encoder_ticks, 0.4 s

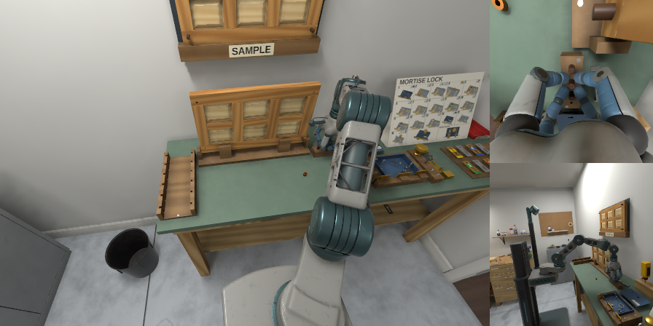R joints 34 -8 46 70 1 64 19, 638 -302 2, 0 0 -100, 71 -70 0, 20, tips 0 -19 157, 20 0 158, 0 20 157, -20 0 158. Torso joints 557. Base. Head -9 49. Camera 17 151 657, 65 -10 -75, -15 -99 0
2429,1955,2570,2842,2054,2779,2264,20,0,-19,157,20,0,158,0,20,157,-20,0,158,557,0,0,2048,1951,2601

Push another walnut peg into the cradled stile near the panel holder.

2429,1955,2570,2842,2054,2779,2264,9,0,-12,158,12,0,158,0,13,158,-13,0,158,557,0,0,2048,1950,2601
